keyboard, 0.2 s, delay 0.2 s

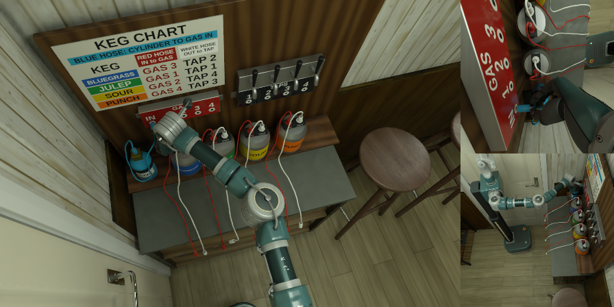R -249 933 508, -73 50 47, 47 86 -20, 6, tips 15 35 124, 23 55 126, 6 57 126, -10 40 66, -21 39 60. Base. Camera 2057, 0 91 42, 100 0 0

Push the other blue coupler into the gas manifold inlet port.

> a2 f1 w2 x6 index 0 -2 0 middle 0 -2 0
